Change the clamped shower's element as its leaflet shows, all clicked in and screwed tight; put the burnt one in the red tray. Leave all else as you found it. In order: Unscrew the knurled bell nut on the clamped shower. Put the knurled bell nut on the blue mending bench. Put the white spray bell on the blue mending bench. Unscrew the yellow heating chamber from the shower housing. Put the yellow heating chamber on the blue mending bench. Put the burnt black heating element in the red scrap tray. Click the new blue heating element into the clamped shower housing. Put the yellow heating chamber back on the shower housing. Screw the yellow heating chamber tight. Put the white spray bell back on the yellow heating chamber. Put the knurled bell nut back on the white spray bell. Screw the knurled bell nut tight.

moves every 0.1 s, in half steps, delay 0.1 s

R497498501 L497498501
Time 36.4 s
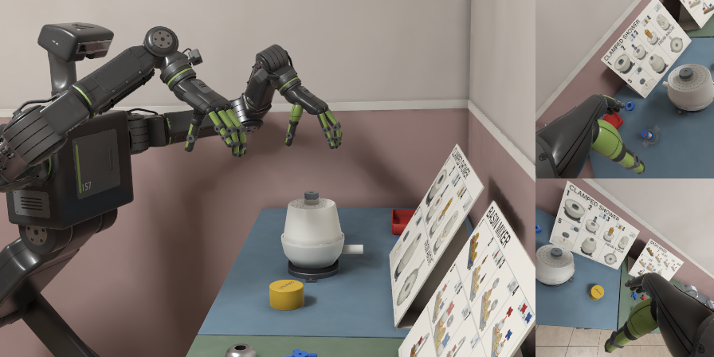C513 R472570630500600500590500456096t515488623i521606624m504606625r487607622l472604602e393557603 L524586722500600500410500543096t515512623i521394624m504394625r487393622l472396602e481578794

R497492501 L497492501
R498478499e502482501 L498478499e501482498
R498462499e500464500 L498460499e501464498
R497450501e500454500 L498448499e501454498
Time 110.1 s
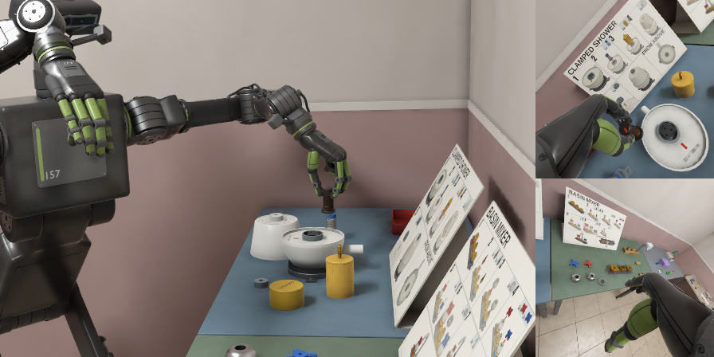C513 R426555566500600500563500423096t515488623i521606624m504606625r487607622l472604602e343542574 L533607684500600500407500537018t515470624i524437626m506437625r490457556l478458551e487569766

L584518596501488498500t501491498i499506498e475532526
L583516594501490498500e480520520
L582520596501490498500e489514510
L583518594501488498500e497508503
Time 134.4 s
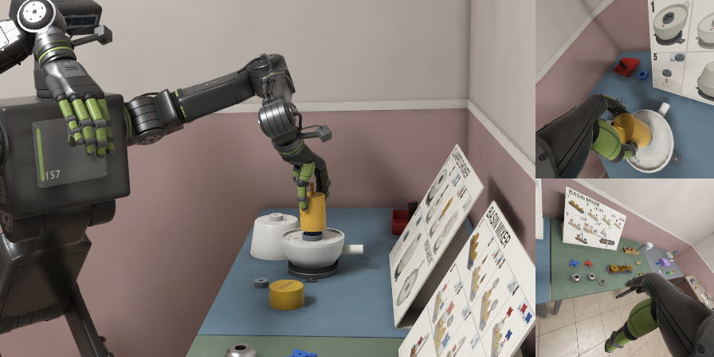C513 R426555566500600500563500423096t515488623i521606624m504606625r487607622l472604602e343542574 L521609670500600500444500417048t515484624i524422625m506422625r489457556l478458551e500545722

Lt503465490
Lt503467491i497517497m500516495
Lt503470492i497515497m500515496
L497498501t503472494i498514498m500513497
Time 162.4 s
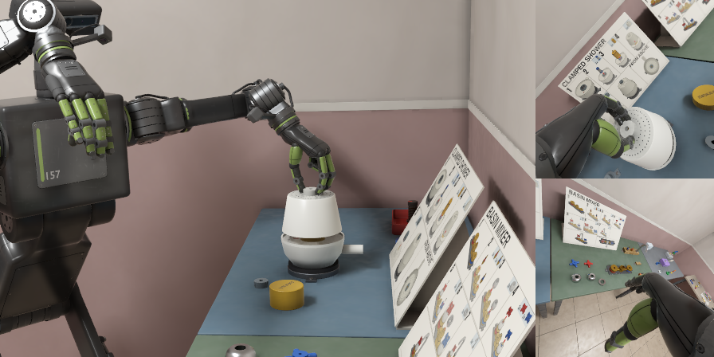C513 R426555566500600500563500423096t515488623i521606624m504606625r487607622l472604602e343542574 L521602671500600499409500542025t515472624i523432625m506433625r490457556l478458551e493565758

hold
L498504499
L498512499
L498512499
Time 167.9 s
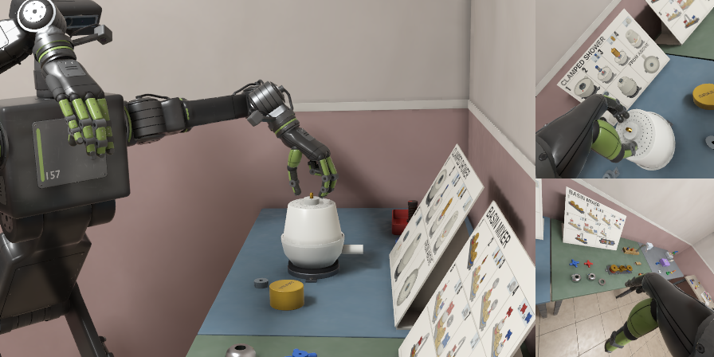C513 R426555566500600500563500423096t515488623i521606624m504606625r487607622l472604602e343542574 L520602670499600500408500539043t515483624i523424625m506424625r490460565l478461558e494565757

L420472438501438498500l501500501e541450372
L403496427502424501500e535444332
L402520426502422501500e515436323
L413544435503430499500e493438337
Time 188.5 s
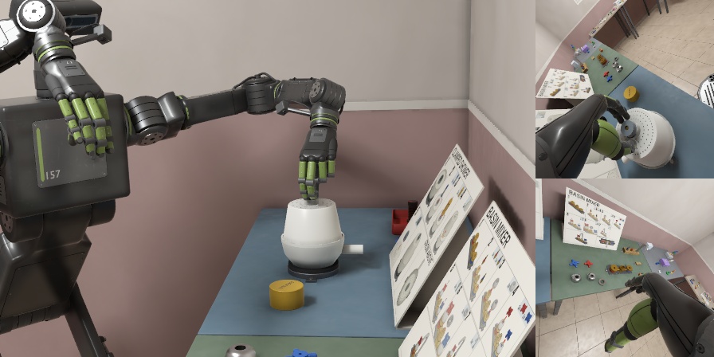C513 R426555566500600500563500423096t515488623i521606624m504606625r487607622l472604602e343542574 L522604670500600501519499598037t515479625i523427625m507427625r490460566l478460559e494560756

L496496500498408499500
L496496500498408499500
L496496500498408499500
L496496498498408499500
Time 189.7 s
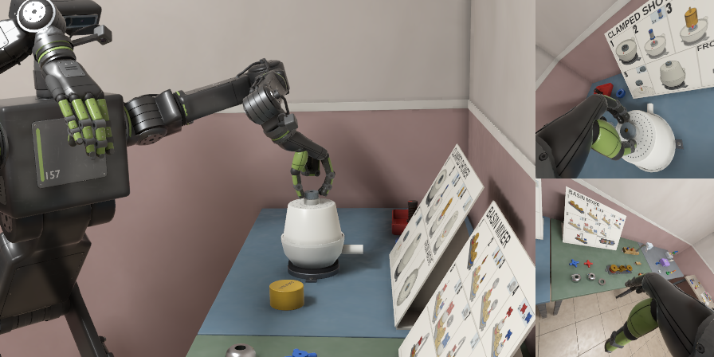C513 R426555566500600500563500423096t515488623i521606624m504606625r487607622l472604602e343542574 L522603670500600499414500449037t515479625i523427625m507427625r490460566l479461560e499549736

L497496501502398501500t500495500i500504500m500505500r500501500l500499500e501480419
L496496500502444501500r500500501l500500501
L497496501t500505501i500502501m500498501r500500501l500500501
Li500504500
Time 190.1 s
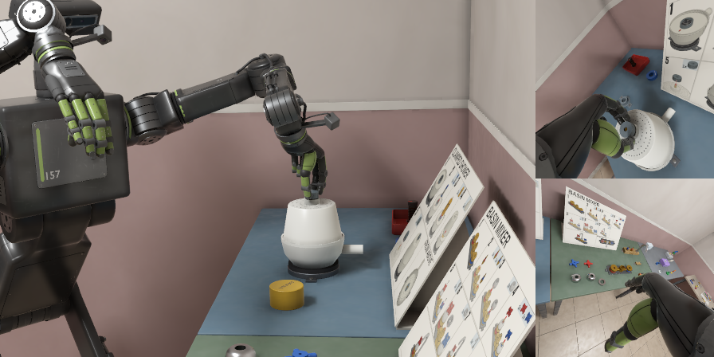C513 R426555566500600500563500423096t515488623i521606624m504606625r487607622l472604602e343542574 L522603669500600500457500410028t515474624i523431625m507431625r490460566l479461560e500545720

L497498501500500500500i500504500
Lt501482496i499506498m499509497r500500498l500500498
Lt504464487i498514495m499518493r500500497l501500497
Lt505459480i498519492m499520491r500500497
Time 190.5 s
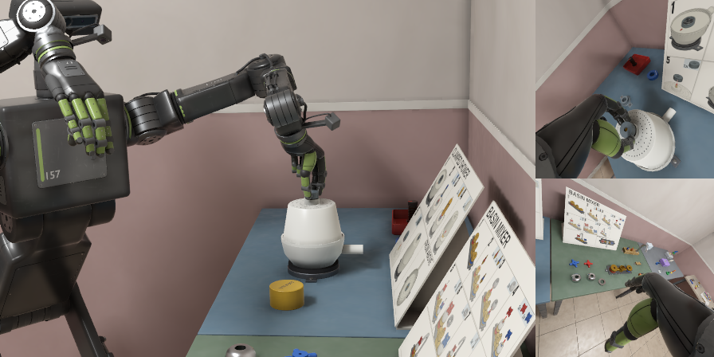C513 R426555566500600500563500423096t515488623i521606624m504606625r487607622l472604602e343542574 L522603670500600500457500410023t515471624i523435625m506433624r490460565l479461559e500545720

L499496502500518500500t504468486i498515494m500515494r500500497l501499497
L498496504500564500500t503472488i498514495m500514495r500500497
L498496504499602502500r500500497l500500498e496508573
L498498505499618502500t504470487r500500497l500500498
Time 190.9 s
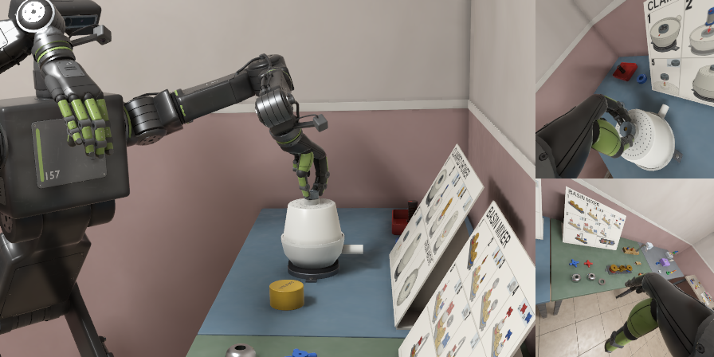C513 R426555566500600500563500423096t515488623i521606624m504606625r487607622l472604602e343542574 L521603669500600500432500427021t515470623i524435624m506433624r490460561l479460555e500545724

L499498506500622500500
L500498504498622499500r500499497l500499498e479554617
L500498504498618499500t501472489i498513496m499512496l500499498
L498496504498610499500t500474490i498512496m500511496l500499498
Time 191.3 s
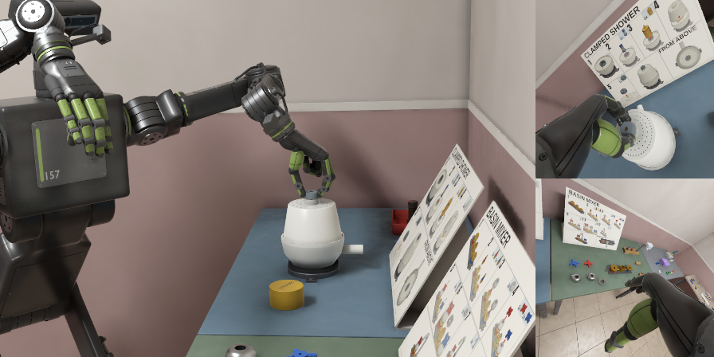C513 R426555566500600500563500423096t515488623i521606624m504606625r487607622l472604602e343542574 L521604670499600500400499507021t517470624i524435624m506434624r490460558l479459553e497553746

L501498503500604500500t500475490m500510496r499499499
L501498503498600499500t499477491i498511496l500499499
L501496503498594499500t499477492i498510497m500509497r500499499
L502498501498592499500t499478492r500498499
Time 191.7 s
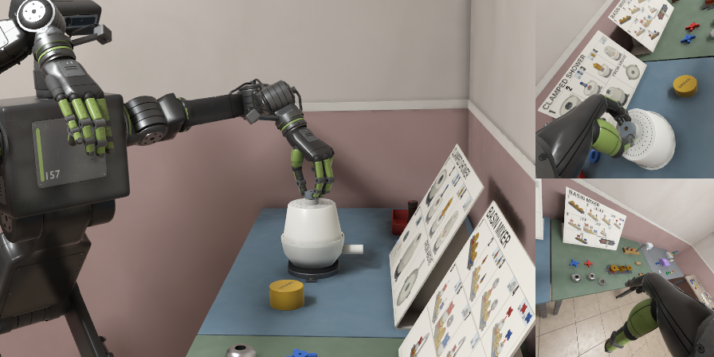C513 R426555566500600500563500423096t515488623i521606624m504606625r487607622l472604602e343542574 L521604670500600501433499574021t517470623i524435624m506434624r490459557l478458551e491565761

L502498501499592502500i498511497
L502498501499592502500
L503498499499594502500
L503498499499596502500t499476491i498512496m499510496
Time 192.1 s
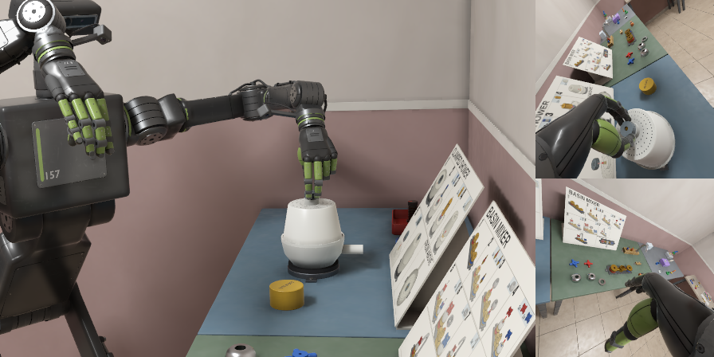C513 R426555566500600500563500423096t515488623i521606624m504606625r487607622l472604602e343542574 L521604671500600501495499600021t517470623i524434625m506434624r490457556l478458551e490565762

L503498499499600502500
L503498499499608502500
L503498499499616502500t498475491i498513496m500511496
L501498498499620502500t498475490m500512495
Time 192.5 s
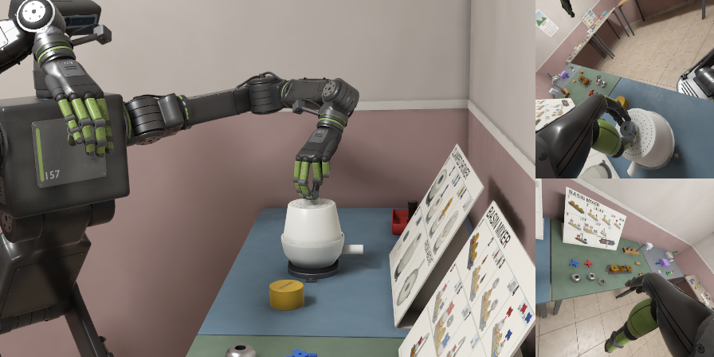C513 R426555566500600500563500423096t515488623i521606624m504606625r487607622l472604602e343542574 L522604671500600501566499575021t517470623i524434625m505434624r490457556l478458551e497559749

L502500496500624500500
L502500496500622500500t498476491e513482386
L501498498502616501500i498514496e503474400
L499498497502604501500e493456418
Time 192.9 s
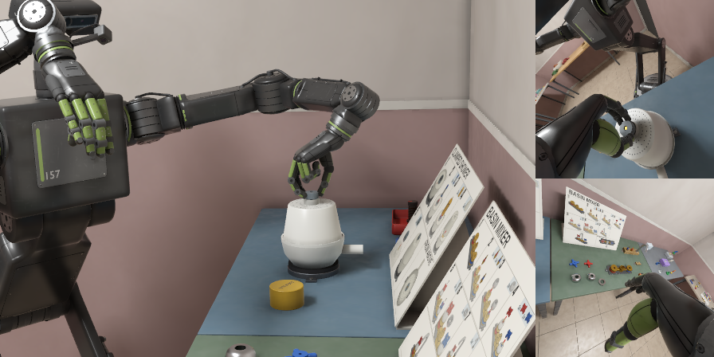C513 R426555566500600500563500423096t515488623i521606624m504606625r487607622l472604602e343542574 L522604670500600499600500495021t515469623i524434625m506433624r490457556l478458551e502556726

L499498497502594501500e484442432
L498498499503570499500e483452453
L497498501501536498500
hold
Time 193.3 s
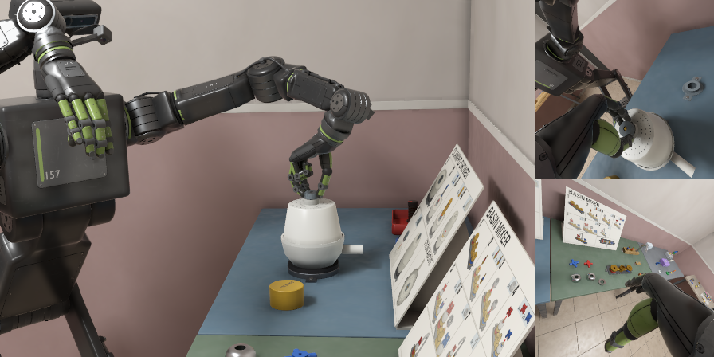C513 R426555566500600500563500423096t515488623i521606624m504606625r487607622l472604602e343542574 L522604670500600500580500439021t513469623i524435625m506433624r490457556l478458551e500546712

Lt502479493i498511497m500512496
Lt501485495i499508497m501509497
L498498499i499507498
Lt501488497i499506499m500507498
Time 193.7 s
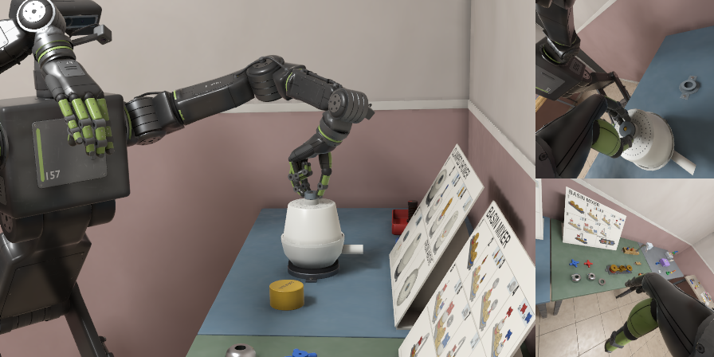C513 R426555566500600500563500423096t515488623i521606624m504606625r487607622l472604602e343542574 L522604670500600500579500438022t513470623i524435625m506432624r490457556l478458551e500545712

Lt500495499i499502499m499503499
L499498502500500500500t500501500i500499500m499500500
Lt500503500i500497500m500497500
Lt500503500
hold
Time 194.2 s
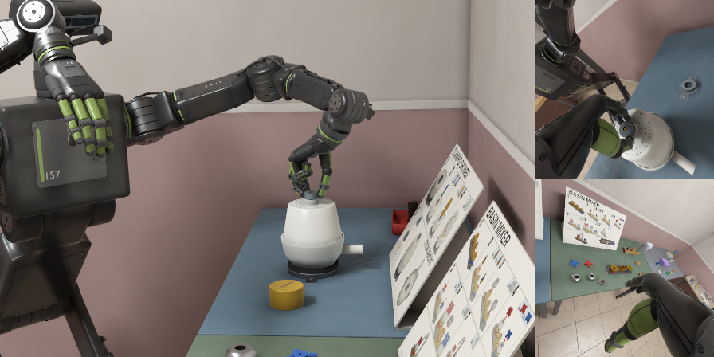C513 R426555566500600500563500423096t515488623i521606624m504606625r487607622l472604602e343542574 L522604670500600500579500438027t513473624i524432625m506430625r490457556l478458551e500545712

L497498501500494500500t500505500i500497500m500497500r500500501l500500501
L497498501500456500500t501505500i500497500m500496500r500503503l501502503
L497498501501410498500i500497500m500498500r500502506l501503504
L497498503500384500500t502502500m500501500r500500504l500501504e510532570
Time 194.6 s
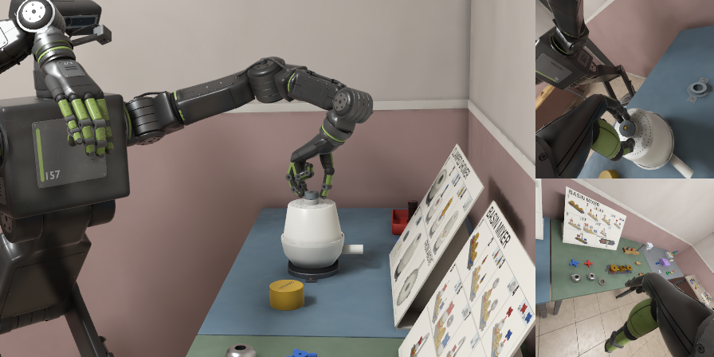C513 R426555566500600500563500423096t515488623i521606624m504606625r487607622l472604602e343542574 L522604670500600500590500457035t513478624i524429625m506426625r490459558l479459553e500546713

L497496503498378499500t501501501r500500503l500501503
L497496503498378499500r500500502e498536608
L495494502498378499500r500500502l500500502
L495496502498380499500r500500502
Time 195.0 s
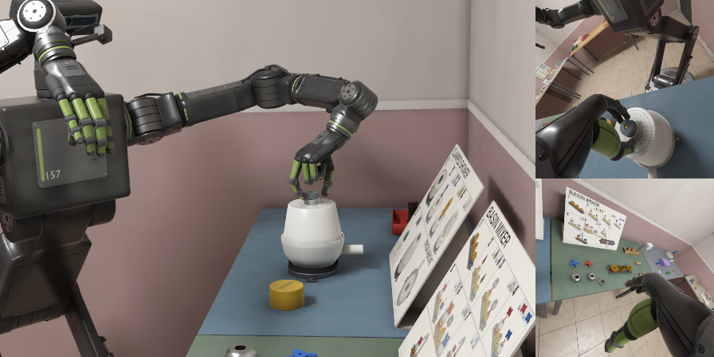C513 R426555566500600500563500423096t515488623i521606624m504606625r487607622l472604602e343542574 L522604670500600501590499544037t514479624i524428625m506427625r490459563l478461557e501553732

L494496499498380499500r500500502l501500502
L494496499498388499500r500500502
L496494500498398499500
L496494498498404499500r500501501l500500501
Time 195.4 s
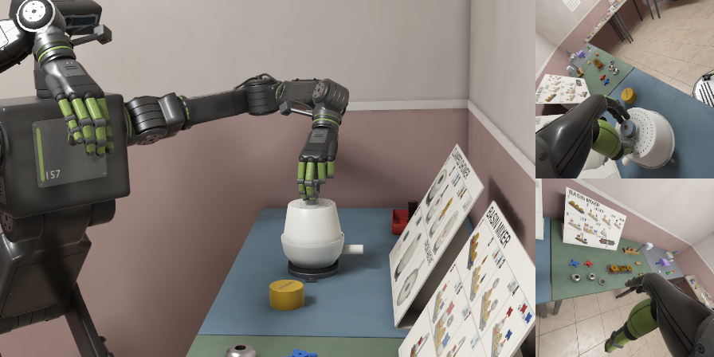C513 R426555566500600500563500423096t515488623i521606624m504606625r487607622l472604602e343542574 L522604671500600501526499597037t514479625i524428625m506428625r490459565l479461559e494561754

L496496498498406499500
L494498499498408499500
L494496499499408497500
L496496500501406498500
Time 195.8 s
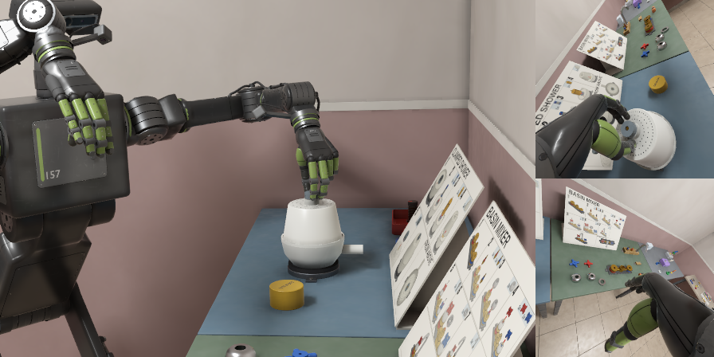C513 R426555566500600500563500423096t515488623i521606624m504606625r487607622l472604602e343542574 L521604671500600500458500591037t514479625i524428625m506428625r490460566l479461560e489567763

L498496499500406500500
L498498499500402500500e523464458
L496498498500396500500
L498496499501388498500e533430412
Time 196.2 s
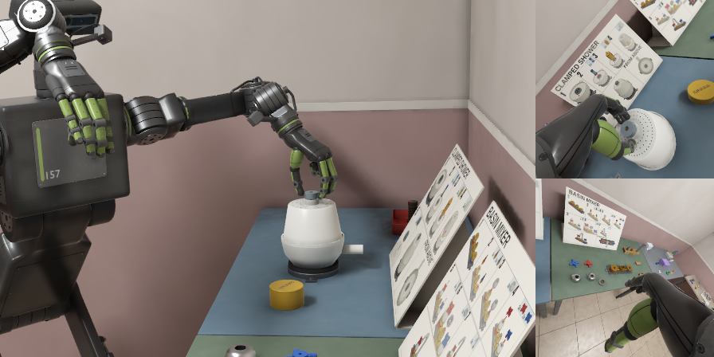C513 R426555566500600500563500423096t515488623i521606624m504606625r487607622l472604602e343542574 L521604670499600500409499541037t514479625i524428625m506428625r490460566l479461560e492563759

L498498499503382499500
L501496498503378499500
L499498497502378501500t501498500i500502501m501502501e518456381
L498498499502378501500t501491499i500503500m500502500r500500499l500500499
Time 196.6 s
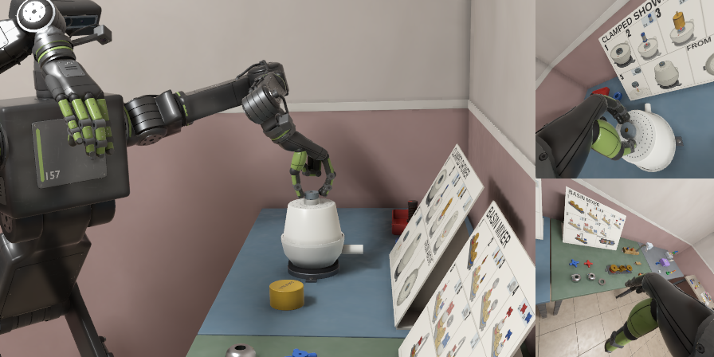C513 R426555566500600500563500423096t515488623i521606624m504606625r487607622l472604602e343542574 L522604670500600499410499457036t514479625i524428625m506428625r490460566l479461560e499550738

L497498501502384501500t500496500i500503500m500503500r499500500l501500500e502474407
L496498500502424501500t500496500i500506500m500505500r500500501e495474441
Lt500502500r500500501
L497496503502494501500t500502500i500505500m501500500
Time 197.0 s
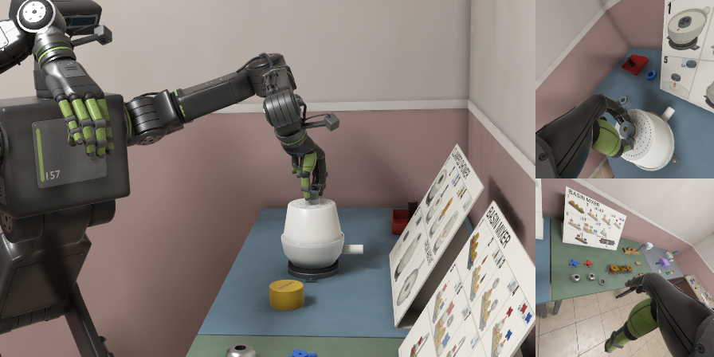C513 R426555566500600500563500423096t515488623i521606624m504606625r487607622l472604602e343542574 L522604669500600500457500410026t515473624i524433626m506431626r490460566l479461560e500544721

Lt501484496i499507498m500508497r500500498l500500499
L498498499500500500500t504465487i498515494m499516493r500500497l500500497
L498498499500506500500t504463484i497517493m499517493r500500497
L497498501500546500500t503470488i498514495m499514494r500500497l501500497
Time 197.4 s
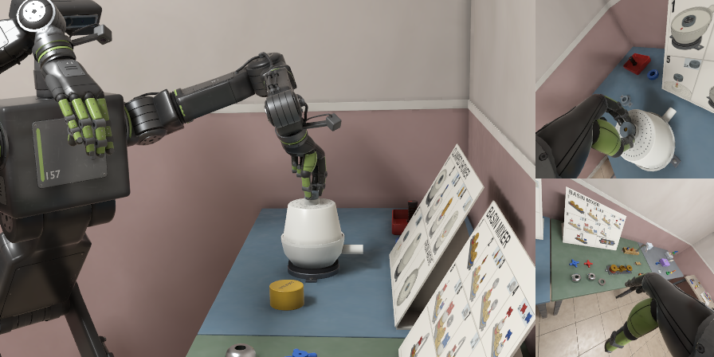C513 R426555566500600500563500423096t515488623i521606624m504606625r487607622l472604602e343542574 L522604670500600500457500410021t515471624i524436625m506433625r490460564l479461558e500544720

L497498503500592500500t503469488i497515495m499516494r500500497
L496498505498614499500t503470488r500500497l501500498e494514592
L498498505500620500500t503469487r500500497l500500498
L498498505500622500500
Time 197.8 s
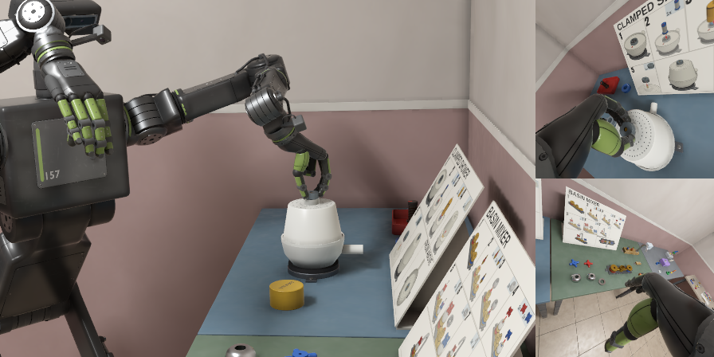C513 R426555566500600500563500423096t515488623i521606624m504606625r487607622l472604602e343542574 L521604670500600500410500456021t517471624i523435625m505434625r490460561l479461555e499546732

L498498505500620500500t500469487m500514494r500499497l500500498
L498498505500614500500t499472489i499515495m501513495l500499498
L500498504500608500500t498473490i499514495m501512495
L500498504498602499500t497475491i498513496r499499499l500499499
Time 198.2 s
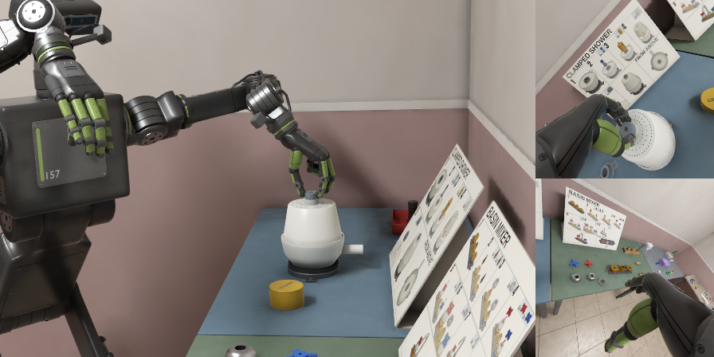C513 R426555566500600500563500423096t515488623i521606624m504606625r487607622l472604602e343542574 L521604670500600501408499540021t518470624i524435625m506434625r490460558l479460552e494558754

L501498503497598501500t497476491i498512496m500511495l500499499
L501498503499594502500t497478492i498511497m499510496r500499499
L503498503499592502500r500498499l500499499
L504498502497592501500
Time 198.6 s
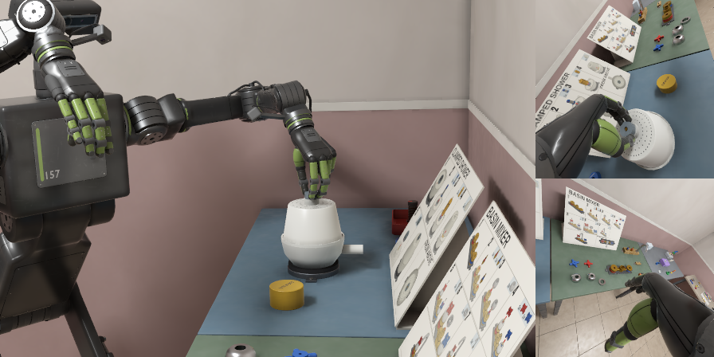C513 R426555566500600500563500423096t515488623i521606624m504606625r487607622l472604602e343542574 L521604670500600501458499591021t516471624i525435625m506434625r490459557l478459551e490566763

L504498502497592501500t498477492i498512496m500512496
L504498500500594500500
L504500500500596500500
L504500500499606502500
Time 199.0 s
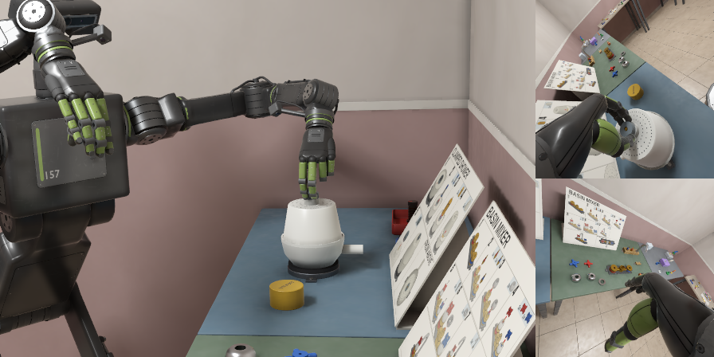C513 R426555566500600500563500423096t515488623i521606624m504606625r487607622l472604602e343542574 L521604671501600501526499597021t516471624i525436625m506434625r490457556l478458551e493563758

L505500498501614503500
L503500497501620503500
L503500497499622502500
L503500497500622500500t496477492i497513496m500512495e517482383
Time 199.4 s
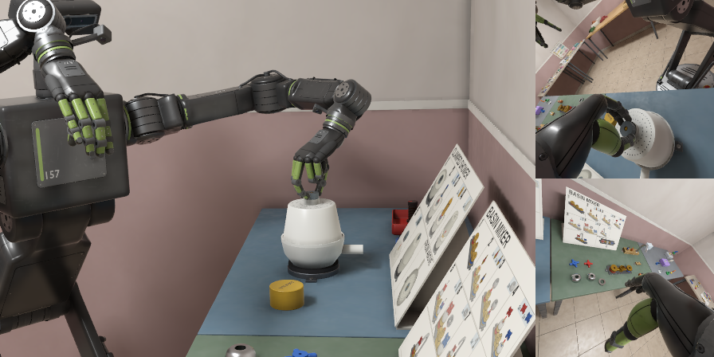C513 R426555566500600500563500423096t515488623i521606624m504606625r487607622l472604602e343542574 L522604671500600500590500544021t517470624i525435625m506433625r490457556l478458551e500557739

L501500498502620501500e506478393
L501500498502608501500t495477491i497514495m500513494e496464411
L501500498502596501500t495475490i498515495m500514494e486446428
L500498500503580499500t494474490i498516495e484448447
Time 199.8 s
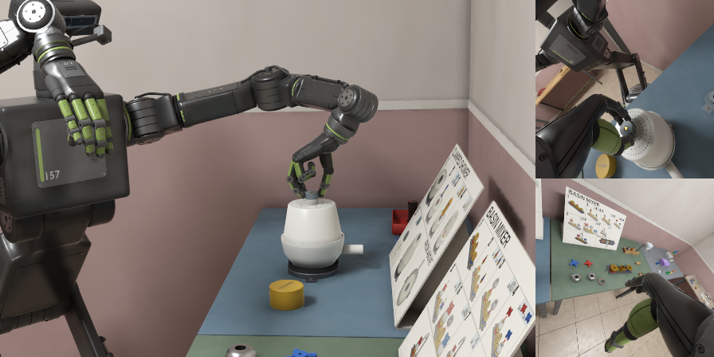C513 R426555566500600500563500423096t515488623i521606624m504606625r487607622l472604602e343542574 L522604670499600499593500464021t518469624i524433625m506433625r490457556l478458551e502552718

L501498503503548499500t495471488i498519494m500515494
Lt495470487m500516494
L502498505501504498500t494470487i497520493
Lt494471488i497519494m500515494
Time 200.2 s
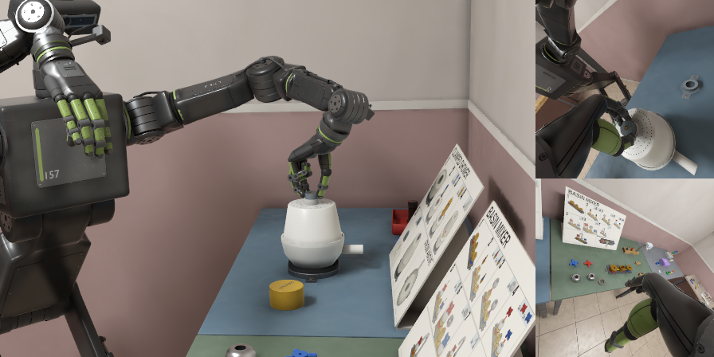C513 R426555566500600500563500423096t515488623i521606624m504606625r487607622l472604602e343542574 L522604670499600500579500439020t518469624i524434625m505434625r490457556l478458551e500546712

Lt493472488i497518494m501514494
Lt495480493i499512496m501510496
Lt498494498i500504499m500503499
L503498503t500501500i500499500m500499500
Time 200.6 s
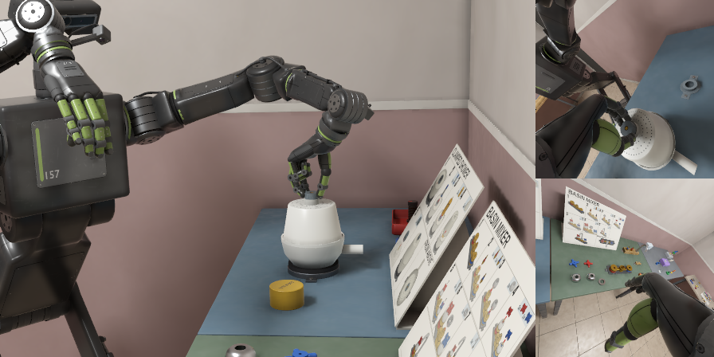C513 R426555566500600500563500423096t515488623i521606624m504606625r487607622l472604602e343542574 L522604670500600500579500438021t518470624i524434625m505434625r490457556l478458551e500546712

Lt500503500i500497500m500497500
Lt499506500i500495500m500495500
L499498502500500500500t498513500i500489500m501489500r500502503l500501501
Lt498510500i500493500m502488500r500502506l501502505
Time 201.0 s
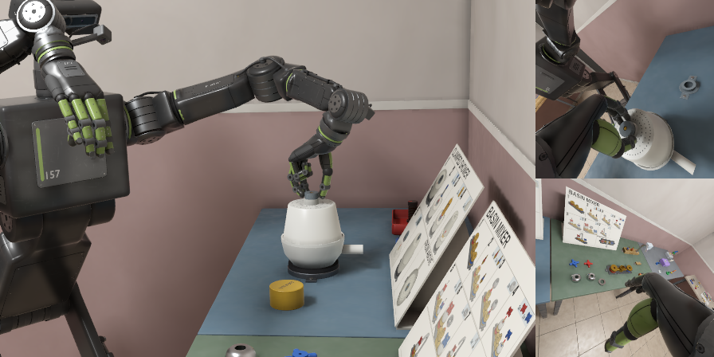C513 R426555566500600500563500423096t515488623i521606624m504606625r487607622l472604602e343542574 L522604670500600500579500438031t518475624i524429626m505429625r490457556l478458551e500546712

Lt498506500m501494500r500502506l500501504
Lm500501500r500500502l500501502
Lm500503500r500500502l501501504
L497492501r500500502l501501504
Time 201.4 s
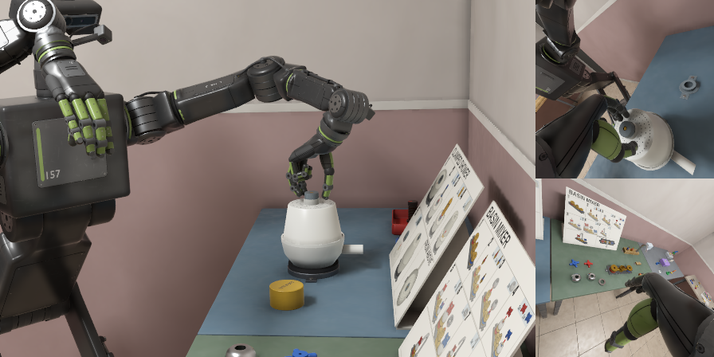C513 R426555566500600500563500423096t515488623i521606624m504606625r487607622l472604602e343542574 L522604670500600500579500438046t516483624i524423625m506422625r490459562l478460555e500546712

L499476502e490474489
L495454502500492500500t500507500i500493500m500493500r500500502e483456488
L483426508501464498500t500512500i500488500m500488500r500500502l500500501e481448509
L472410514501434498500e486458542
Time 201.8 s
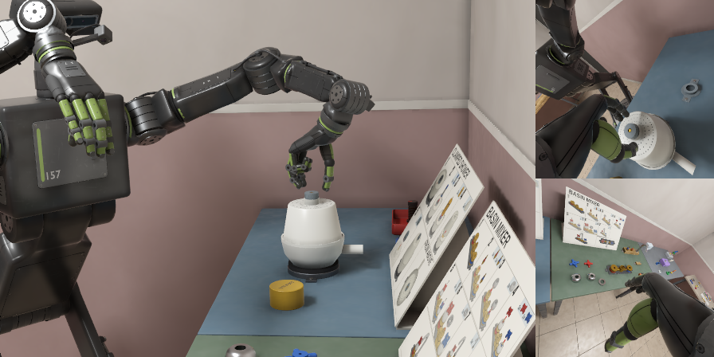C513 R426555566500600500563500423096t515488623i521606624m504606625r487607622l472604602e343542574 L522597670500600500582500442053t515487624i524419626m506419625r490460565l479461559e498541711

L463408519500414500500e498490578
L461416520499406502500m500498500e505520598
L465430520499414502500e505532592
L472444514500432500500e501532572
